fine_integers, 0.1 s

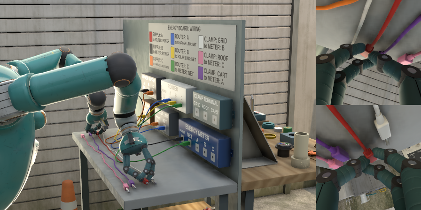R 438 -294 28, 4 -67 -74, 93 -25 28, 0, tips 0 -7 143, 12 13 147, -12 -4 141. L 438 334 26, 12 66 -74, -96 -12 -26, 0, tips 0 9 143, 12 -12 146, -12 4 143. Base. Camera 27 -1535 510, 34 92 -19, 94 -35 -1
43830,-29385,2789,20339,13979,-4913,0,0,-660,14313,1152,1316,14738,-1151,-437,14089,43846,33373,2599,-19228,15326,4507,0,0,854,14308,1152,-1221,14630,-1151,376,14265,0,0,0

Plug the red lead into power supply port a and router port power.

41767,-28914,5389,19778,14635,-4612,0,0,1340,13213,1151,-1384,13338,-1151,-1138,13689,41855,32846,5098,-19246,15324,4500,0,0,-1546,12808,1151,1179,13430,-1151,1776,13365,2,1,-2
